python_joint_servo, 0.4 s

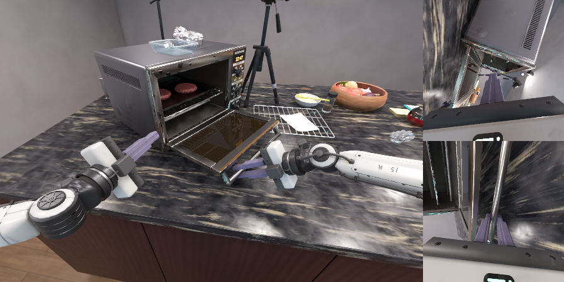R joints 86 34 -107 83 -51 24 47, 592 -8 34, 30 74 -60, -32 -51 -80, 19. L joints 35 74 -57 137 156 50 -149, 536 242 185, 98 -17 -7, 14 45 88, 0. Torso joints 399. Camera 156 14 473, 79 13 -59, 16 -99 0
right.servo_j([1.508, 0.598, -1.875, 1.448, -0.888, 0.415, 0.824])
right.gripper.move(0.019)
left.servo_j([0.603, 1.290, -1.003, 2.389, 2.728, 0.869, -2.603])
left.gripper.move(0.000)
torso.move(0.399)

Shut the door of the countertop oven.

right.servo_j([1.532, 0.609, -1.878, 1.469, -0.889, 0.416, 0.841])
right.gripper.move(0.009)
left.servo_j([0.603, 1.291, -1.002, 2.392, 2.727, 0.872, -2.603])
